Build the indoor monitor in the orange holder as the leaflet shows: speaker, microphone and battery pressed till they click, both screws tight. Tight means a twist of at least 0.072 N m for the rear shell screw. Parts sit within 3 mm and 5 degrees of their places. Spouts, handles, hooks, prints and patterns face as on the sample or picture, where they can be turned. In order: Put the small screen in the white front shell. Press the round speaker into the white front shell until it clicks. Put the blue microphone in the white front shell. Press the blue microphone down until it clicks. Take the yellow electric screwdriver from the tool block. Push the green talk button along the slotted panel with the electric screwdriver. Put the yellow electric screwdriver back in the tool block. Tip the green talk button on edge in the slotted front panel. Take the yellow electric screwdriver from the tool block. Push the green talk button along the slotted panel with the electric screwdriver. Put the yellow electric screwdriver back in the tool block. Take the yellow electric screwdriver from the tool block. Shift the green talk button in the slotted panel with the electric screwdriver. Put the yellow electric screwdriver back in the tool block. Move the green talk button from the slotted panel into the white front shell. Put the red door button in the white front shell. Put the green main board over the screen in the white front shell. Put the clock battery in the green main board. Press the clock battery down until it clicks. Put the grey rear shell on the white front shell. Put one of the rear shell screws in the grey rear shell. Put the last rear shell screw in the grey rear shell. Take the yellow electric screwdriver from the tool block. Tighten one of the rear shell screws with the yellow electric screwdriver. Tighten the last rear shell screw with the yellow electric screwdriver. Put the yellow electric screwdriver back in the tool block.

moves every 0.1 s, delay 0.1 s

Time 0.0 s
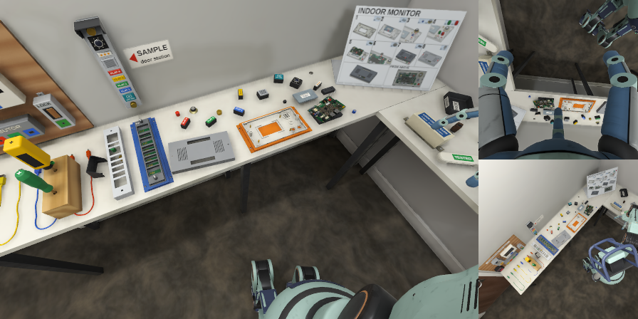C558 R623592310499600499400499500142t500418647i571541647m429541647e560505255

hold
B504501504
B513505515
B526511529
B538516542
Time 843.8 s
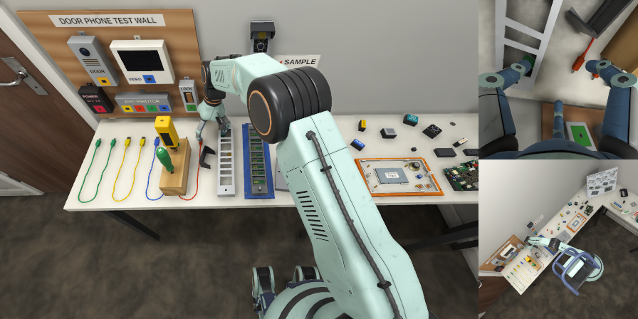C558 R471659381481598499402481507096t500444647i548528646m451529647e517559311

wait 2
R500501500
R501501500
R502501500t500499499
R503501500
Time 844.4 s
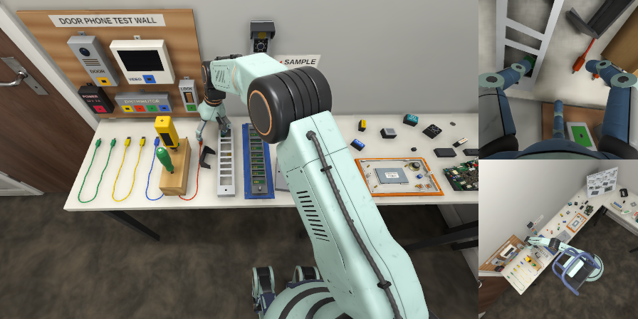C558 R472659381481598499402481507096t500444647i548528646m451529647e517559311

hold
R502501501
R503501501
R503501500t500500501
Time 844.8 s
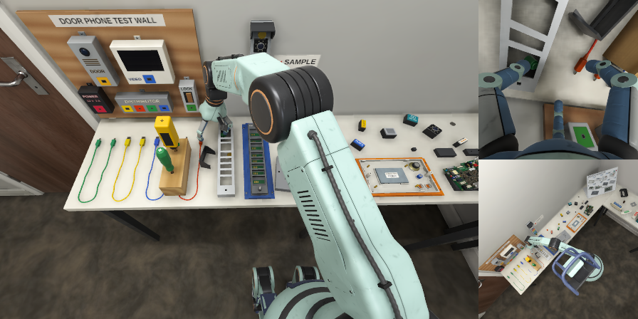C558 R473660381481598499402481507096t500443646i548528646m451529647e518558311

R502501500
R502502500
Rt500501500
R501502500
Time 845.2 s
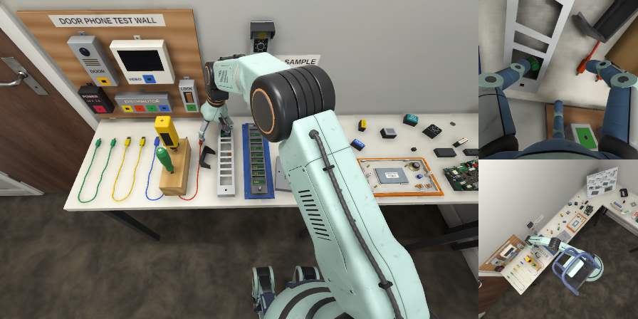C558 R474660381481598499402481507096t500443647i548528646m451529647e518558311

hold
R500502500
hold
hold
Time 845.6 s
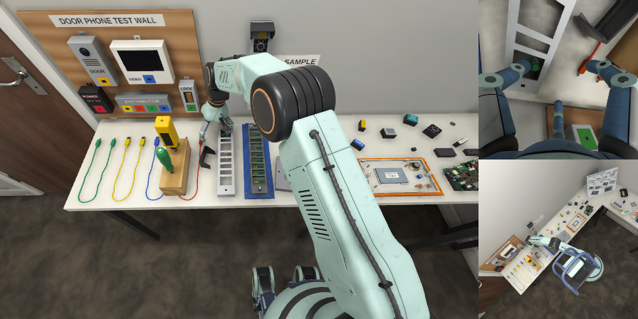C558 R474660381481598499402481507096t500444646i548528646m451529647e518558311

hold
hold
R501499500
R501498500
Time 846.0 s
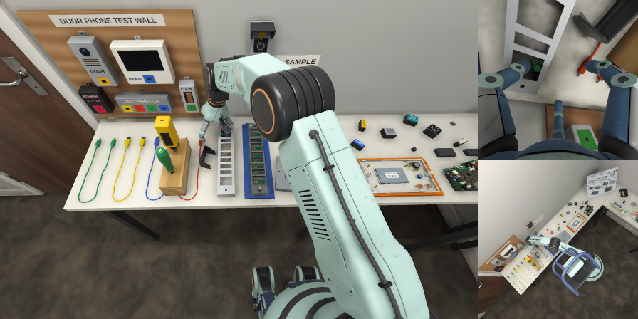C558 R474661381481598499402481507096t500444647i548528646m451529647e519558311

R501496500
R500495500
R498495500
R497495500
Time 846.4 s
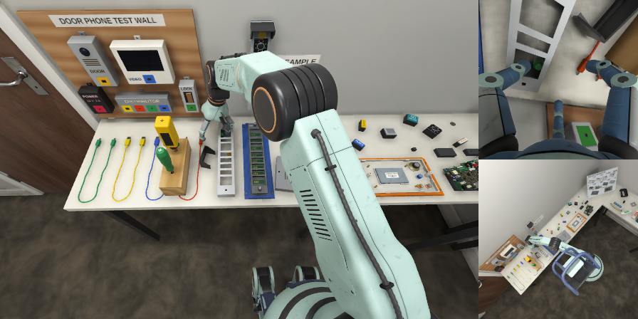C558 R474659381481598499402481507096t500444647i548528646m451529647e519557311

R496497500
R496498500
hold
R499500500
